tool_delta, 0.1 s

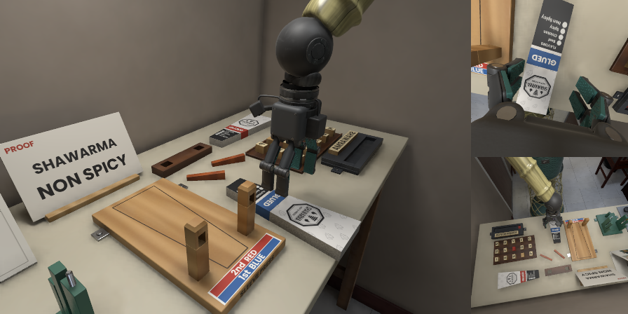R 106 284 474, 0 100 0, 64 0 77, 92. Camera 361, 1 46 89, 100 -1 0

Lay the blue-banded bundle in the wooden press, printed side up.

R495485500500500499500
